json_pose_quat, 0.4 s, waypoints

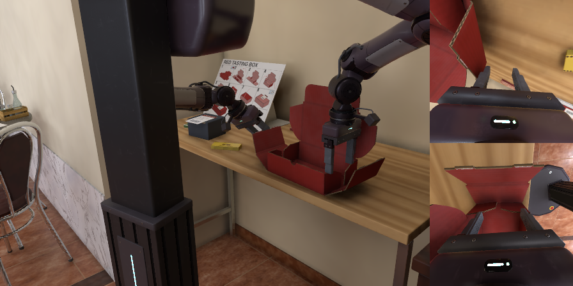R 370 -245 76, 0 0 -100, -96 26 0, 84. L 512 64 70, 48 -49 -73, 30 87 -40, 49. Base. Camera -561 -536 481, 75 58 -33, 59 -80 -6
{"right": {"position": [0.370, -0.245, 0.076], "rotation": [0.001, -0.607, 0.795, 0.000], "gripper": 0.084}, "left": {"position": [0.512, 0.064, 0.070], "rotation": [0.282, 0.087, 0.925, -0.240], "gripper": 0.049}, "base": [0.000, 0.000, 0.000]}

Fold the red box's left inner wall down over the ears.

{"right": {"position": [0.369, -0.246, 0.070], "rotation": [0.001, -0.607, 0.794, -0.001]}, "left": {"position": [0.493, 0.007, 0.088], "rotation": [0.275, 0.071, 0.917, -0.280]}}
